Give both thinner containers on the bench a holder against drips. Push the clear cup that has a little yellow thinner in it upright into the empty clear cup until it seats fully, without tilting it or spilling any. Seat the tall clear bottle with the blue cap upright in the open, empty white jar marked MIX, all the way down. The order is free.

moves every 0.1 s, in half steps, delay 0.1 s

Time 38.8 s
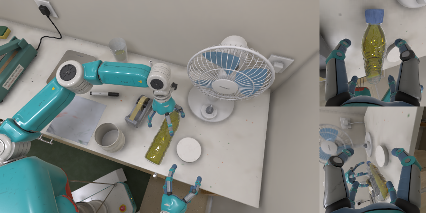C566 R520676260541531586427567511108t500439623i561500623m500561623r439500623e505697153 L507678315512593466596498529121t500568623i567500623m500433623r432500624e429638338

L505546483t500499500i499500500m500501500r502500500
L504536487t500492501i487500502m500513502r513500502
L501524490t500502498i504500498m500495498r497500498
L500514494t500502499
Lt500504499r493500498
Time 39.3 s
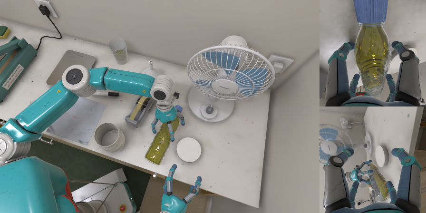C566 R520676260541531586427567511108t500439623i561500623m500561623r439500623e505697153 L509689311513593466596497527106t500562624i559500625m500442625r441500625e431644338

Lm500496499
Lt500494500i497500500m500504500r503500500
Lt500485500i488500500m500512500r512500500
Lt500487500m500512500
Li489500500m500512500r511500500
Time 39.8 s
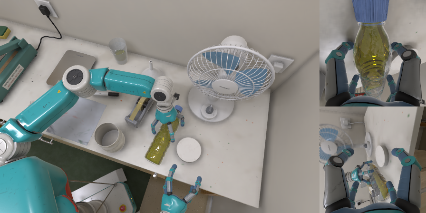C566 R520676260541531586427568511108t500439623i561500623m500561623r439500623e505697153 L509689311513593466596497527100t500556623i558500623m500442623r442500623e431644338

Lt500497500i489500500m500512500r498500500
Lt500497500i501500500m500500501
Lt500504500i494500500m500506500r508500500
Lt500492500i479500498m500521498r528500498
Lt500481498i464500493m500537492r541500493
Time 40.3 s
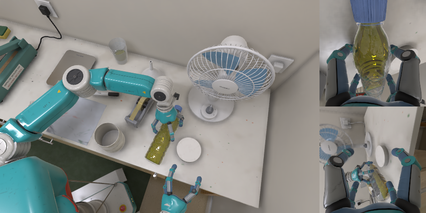C566 R520676260541531586427567511108t500439623i561500623m500561623r439500623e505697153 L509689311513593466596497527091t500553623i552500623m500448623r444500623e431644338

Lt500477497i461500490m500540490r542500491
Lt500479498
Lt500481498r538500492
Li464500491
hold
